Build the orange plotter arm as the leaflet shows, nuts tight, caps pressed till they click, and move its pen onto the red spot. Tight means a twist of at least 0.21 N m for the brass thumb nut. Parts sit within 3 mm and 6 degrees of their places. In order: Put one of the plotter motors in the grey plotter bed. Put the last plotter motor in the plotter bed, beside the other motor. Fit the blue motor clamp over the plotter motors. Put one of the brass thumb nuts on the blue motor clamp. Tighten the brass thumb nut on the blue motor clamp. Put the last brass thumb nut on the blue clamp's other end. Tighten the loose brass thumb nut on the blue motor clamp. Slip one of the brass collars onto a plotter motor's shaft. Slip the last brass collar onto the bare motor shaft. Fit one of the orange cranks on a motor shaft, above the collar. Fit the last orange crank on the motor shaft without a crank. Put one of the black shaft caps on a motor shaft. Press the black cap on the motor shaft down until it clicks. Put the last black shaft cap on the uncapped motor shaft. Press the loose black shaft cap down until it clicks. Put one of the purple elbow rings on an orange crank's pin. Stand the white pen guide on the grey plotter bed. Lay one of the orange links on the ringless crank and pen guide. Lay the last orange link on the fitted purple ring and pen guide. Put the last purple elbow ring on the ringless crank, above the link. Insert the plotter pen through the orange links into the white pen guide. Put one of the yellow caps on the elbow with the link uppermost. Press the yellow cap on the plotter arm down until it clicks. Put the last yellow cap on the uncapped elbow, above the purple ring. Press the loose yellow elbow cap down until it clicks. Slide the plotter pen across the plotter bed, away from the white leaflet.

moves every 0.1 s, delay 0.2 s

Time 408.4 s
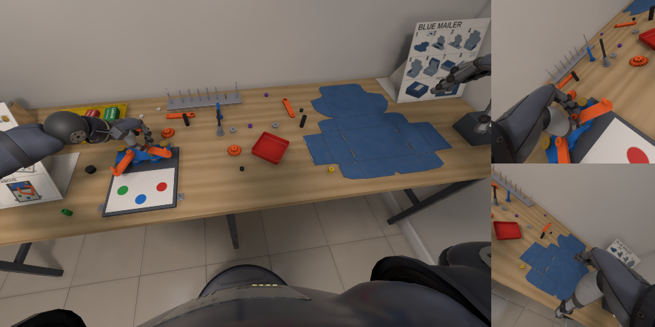C556 R607567327500600500487500599096t515488623i521606624m504606625r487607622l472604602e629517226 L420625350515599503477506403007t515466624i524447624m506441625r490457556l478458551e367560258

L500505500
L500502500
hold
hold
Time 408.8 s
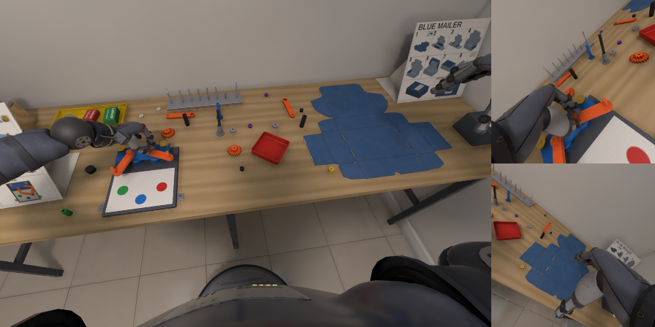C556 R607567327500600500487500599096t515488623i521606624m504606625r487607622l472604602e629517226 L420628350515599503477506403007t515466624i524447624m506441625r490457556l478458551e368562258

Lt500495499m500505498
Lt500499500m500501500
Lt500502500i500498500m500498500
Lt500503500i500497500m500497500
Lt500504499i500495500m500496499
Lt500507500i501488501m500493500r500501502l500501501
Lt500505500i500488501r500503503l501502505
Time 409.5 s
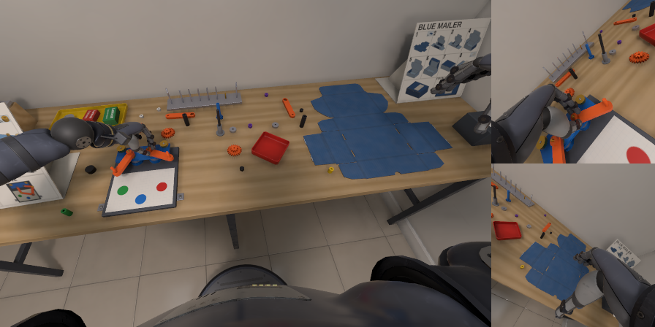C556 R607567327500600500487500599096t515488623i521606624m504606625r487607622l472604602e629517226 L420629350515599503477506403011t515469625i524446624m506439626r490457556l478458551e368562258

Lr500501505l500501504
Lr500501503l501502504
Li500498500r500500502l500501504
L500499500r500500502l501501504
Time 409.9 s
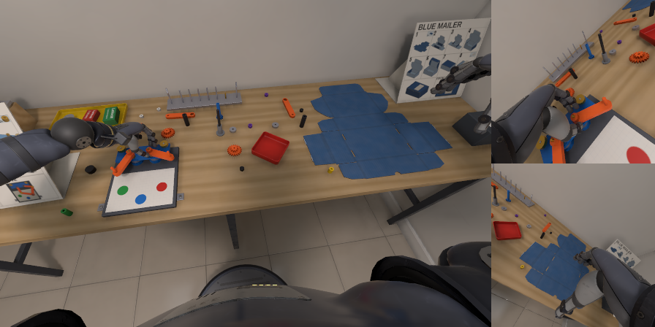C556 R607567327500600500487500599096t515488623i521606624m504606625r487607622l472604602e629517226 L420629350515599503477506403027t515474624i524433625m506432626r490459560l478460555e368562258

L500498500r500500502l500500503
L500494500500500502500r500500502
L500488500499500504500r500500502l500500501
L501484500498499506500r500500502
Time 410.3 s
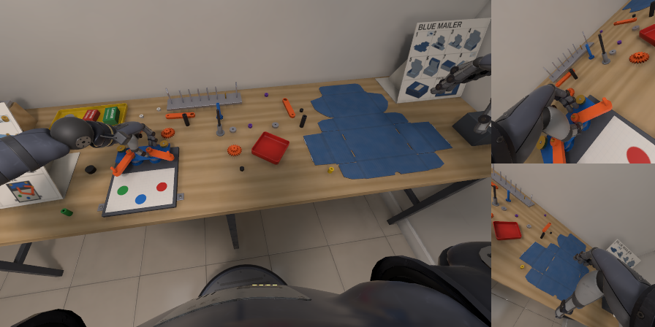C556 R607567327500600500487500599096t515488623i521606624m504606625r487607622l472604602e629517226 L420628350514599503477506403028t515475624i524432625m506432626r490459563l479461559e368562258

L502481500498499508500r500500502
L502483500498500508500
L501487500499500505500r500501501
L500493500499500503500
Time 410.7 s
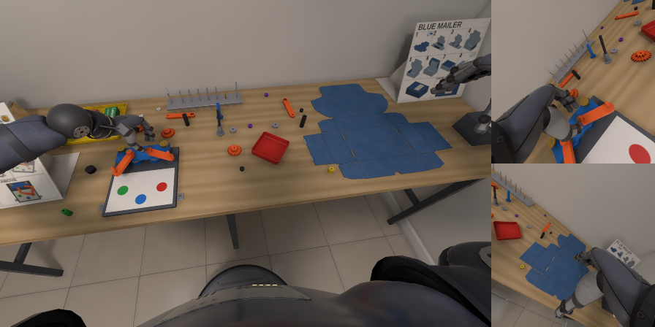C556 R607567327500600500487500599096t515488623i521606624m504606625r487607622l472604602e629517226 L420621350504600501478502403028t515475624i524432625m506432626r490459565l478461559e368559260

L500497500
hold
hold
hold
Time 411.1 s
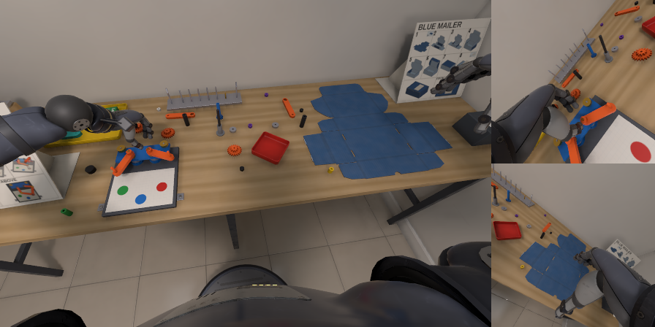C556 R607567327500600500487500599096t515488623i521606624m504606625r487607622l472604602e629517226 L420618350500600499478499403028t515475624i524432625m506432626r490460566l478461559e368557261

hold
L505498499500502500500t500501500i500499500m500499500
L513496499500503500500
L527495498501505500500e504496510
L539495496501508500500
L549497495500510500500
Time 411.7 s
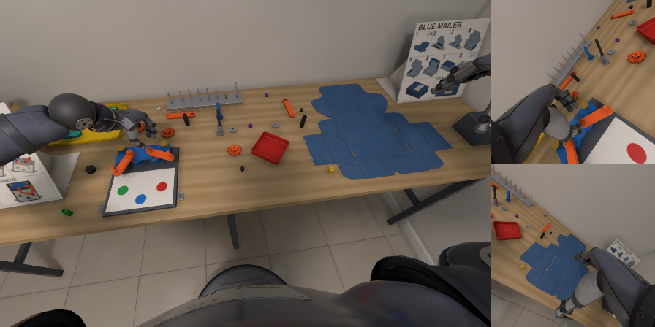C556 R607566327500600500487500599096t515488623i521606624m504606625r487607622l472604602e629517226 L425617349500600500475500403029t515476624i524431625m506431626r490460566l478461559e369557262

L553499495499511500500
L554500494499511500500
L554500494500511500500
L553502494500511500500
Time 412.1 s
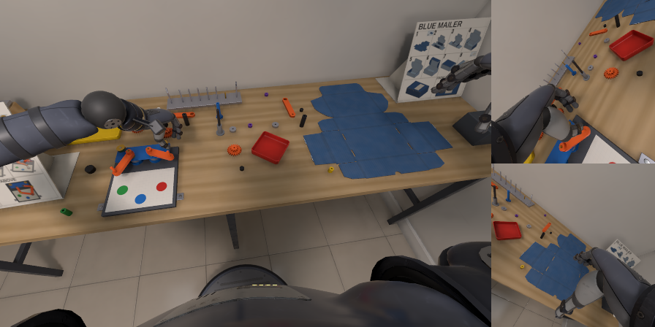C556 R607566327500600500487500599096t515488623i521606624m504606625r487607622l472604602e629517226 L443616347500600500462500408030t515476624i524431625m506431626r490460566l478461559e374557272

L552505494500511500500
L551513494500510499500
L549520495500510499500
L547524495501510500500
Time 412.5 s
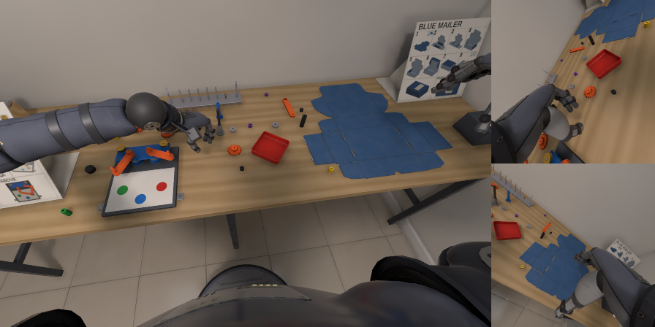C556 R607566327500600500487500599096t515488623i521606624m504606625r487607622l472604602e629517226 L470617344500600499445499417030t515476624i524431625m506431626r490460566l478461559e385559284

L545526495501509500500e532514520
L537524496500508500500
L528520497500506499500
L516514498500503499500
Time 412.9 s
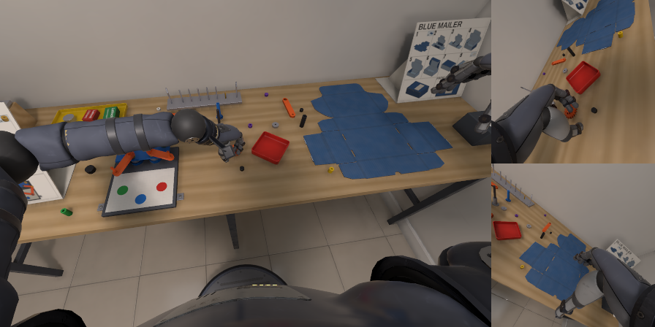C556 R607566327500600500487500599096t515488623i521606624m504606625r487607622l472604602e629518225 L491628342500600500433499425030t515476624i524431625m506431626r490460566l478461559e399566294

L506507499
L501503499
hold
hold
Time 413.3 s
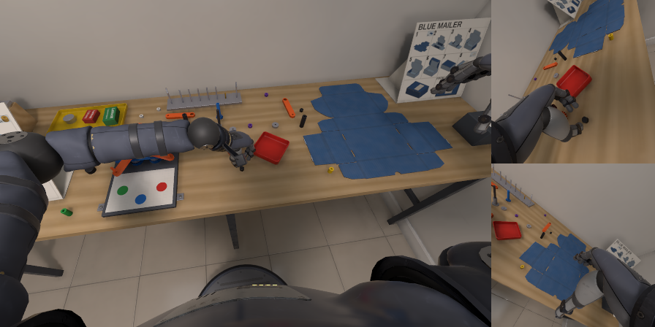C556 R607567327500600500487500599096t515488623i521606624m504606625r487607622l472604602e629517225 L497634341500600499430499428030t515476624i524431625m506431626r490460566l478461559e405570297

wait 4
L499499500
hold
hold
hold
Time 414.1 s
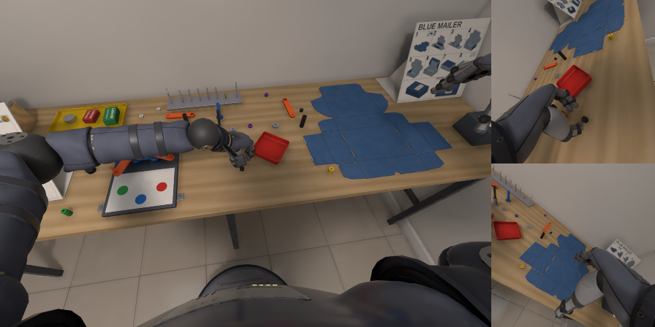C556 R607566327500600500487500599096t515488623i521606624m504606625r487607622l472604602e629517226 L497634341500600499430500428030t515476624i524431625m506431626r490460566l478461559e405570297

L499504500
L499510500501500500500
L499517500
L500521501
L500520501
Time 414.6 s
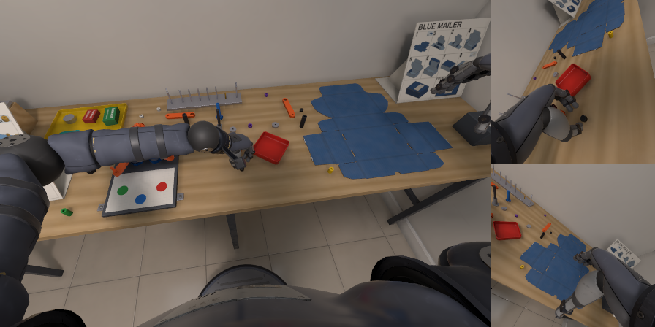C556 R607566327500600500487500599096t515488623i521606624m504606625r487607622l472604602e629517226 L496636341500600500430500428030t515476624i524431625m506431626r490460566l478461559e405571297

L500517500
L500511500
L500506499
Lm500499500
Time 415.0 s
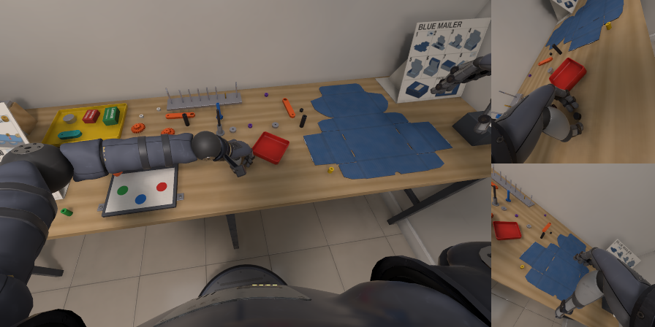C556 R607566327500600500487500599096t515488623i521606624m504606625r487607622l472604602e629517225 L496644342500600500430500428030t515476624i524431625m506431626r490460566l478461559e406576296

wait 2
L499502500t500495500i500504500m500505500
L499501500
Li500504500m500505500
Lt500495500i500504500m500505500
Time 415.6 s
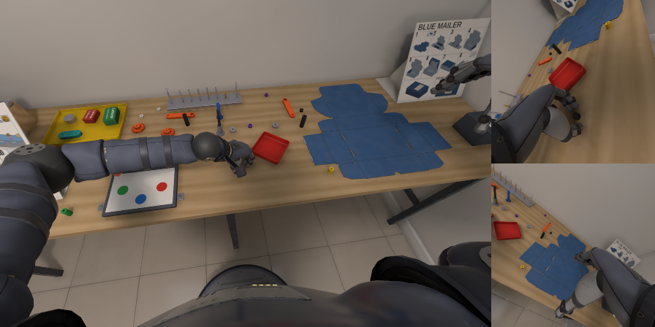C556 R607566327500600500487500599096t515488623i521606624m504606625r487607622l472604602e629517226 L497645342500600500430500428029t515476624i524431625m506432625r490460566l478461559e407577296

Lt500495500i500504500m500505500
Lt500495500i500505500m500505500
Lt500494500i500505500m500505500
Lt500494500i500505500m500505500
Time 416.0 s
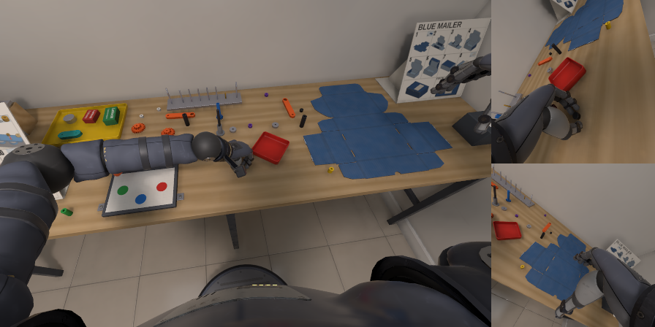C556 R607566327500600500487500599096t515488623i521606624m504606625r487607622l472604602e629517226 L497645342500600500430500428019t515472625i524437625m506439626r490460566l478461559e407576296

Lt500493499i500505500m500506499
Lt501492499i500505500m500506500
L500501500t501495499i499501500m500501500
L499500500t501489497i499502498m500502498r500500499l501500499
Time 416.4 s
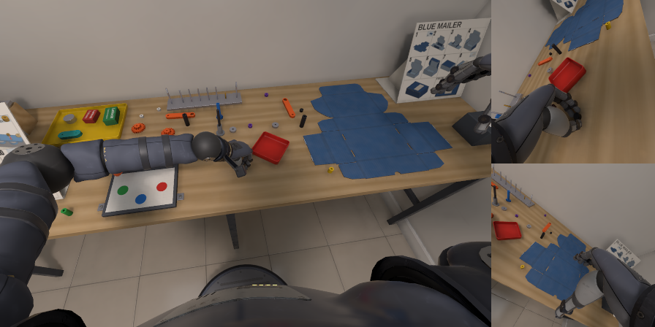C556 R607566327500600500487500599096t515488623i521606624m504606625r487607622l472604602e629517226 L497645342500600500430500428010t514469625i524442626m506444626r490460566l478461559e407576296

L496495501t502484495i498505497m500505496r500500497l501500497
L491487501500498500500t501483494i498508497m500507496
L480475501500495500500t501485495r500500497l501500497
L469465501500493500500m499507497r500500497l501500497
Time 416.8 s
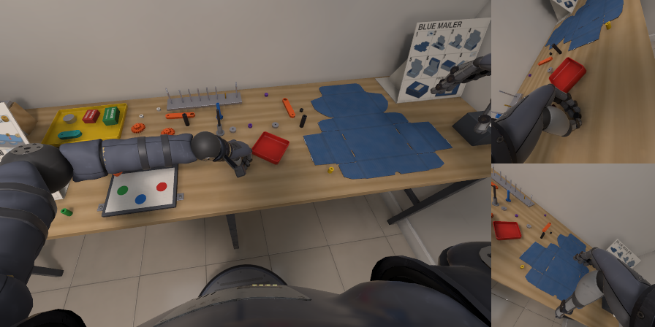C556 R607567327500600500487500599096t515488623i521606624m504606625r487607622l472604602e629517225 L496644342500600500430500428007t515466625i524442625m506445625r490460565l479461558e406576296

L461460502500491500500i498509497
L457460502500489500500r500500497l500500498
L454464503500489500500
L452471503500489500500r500499497l500499498
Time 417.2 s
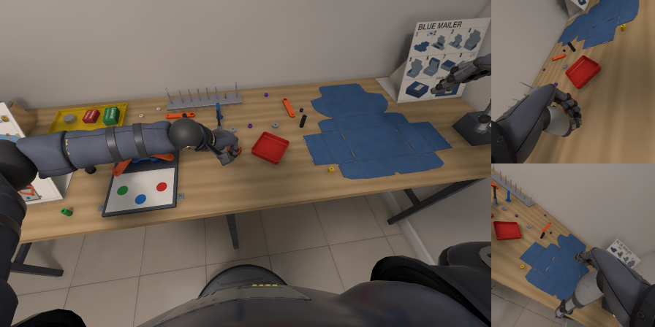C556 R607567327500600500487500599096t515488623i521606624m504606625r487607622l472604602e629517226 L486632342500600500437500423007t515465624i524442626m506445625r490460561l479461555e395568291

L448482503499487500500
L444492503499486500500
L441496504500486501500t500486496m500506497r499499499l500499499
L440499503500486501500
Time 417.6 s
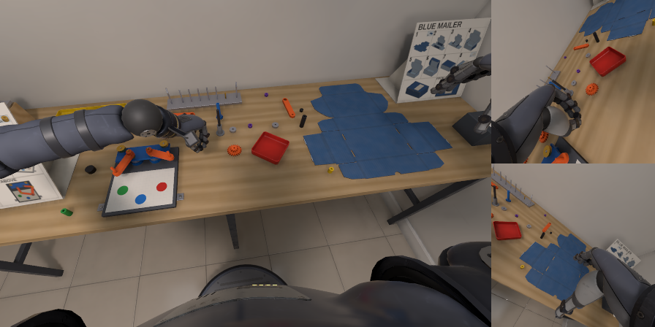C556 R607566327500600500487500599096t515488623i521606624m504606625r487607622l472604602e629517226 L462618344500600501454501411006t515465624i524442626m506446625r491460558l479460552e381560280

L440500503500485500500
L440501503499485500500t500485495r500499499l500499499
L440501504499486500500
L442501504500486500500
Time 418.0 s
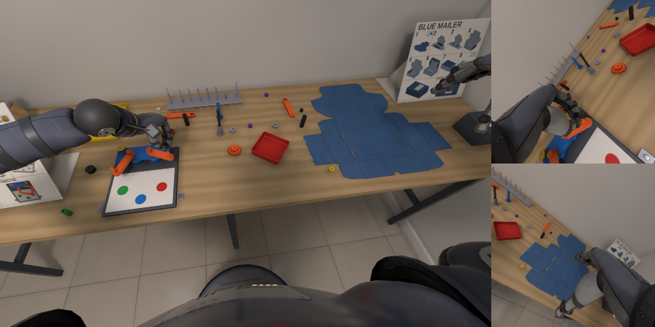C556 R607566327500600500487500599096t515488623i521606624m504606625r487607622l472604602e629517226 L435617345500600501475501403007t515466625i524442626m506446625r490459557l479459552e371558266

L451503503500488501500r500498499
L462504502500491501500
L477504501500494501500
L490504500
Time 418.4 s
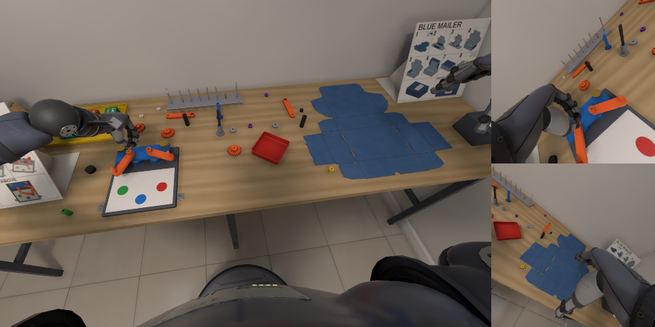C556 R607566327500600500487500599096t515488623i521606624m504606625r487607622l472604602e629517226 L410617347500600500495500400007t515466625i524442626m506446625r490458556l478458551e366557255

hold
hold
hold
hold
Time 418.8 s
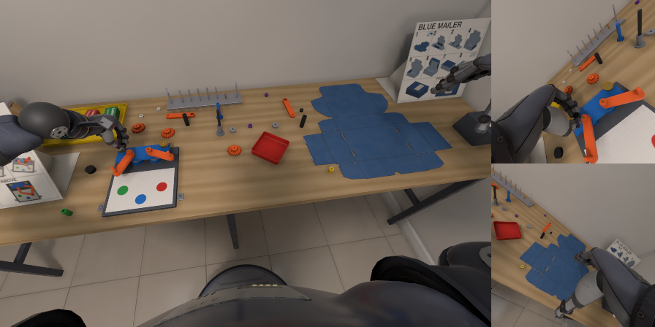C556 R607566327500600500487500599096t515488623i521606624m504606625r487607622l472604602e629517226 L404619347499600500501500400007t515466625i524442626m506446625r490457555l478458551e365557253

hold
hold
hold
L501500501
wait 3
L500503500e499497499
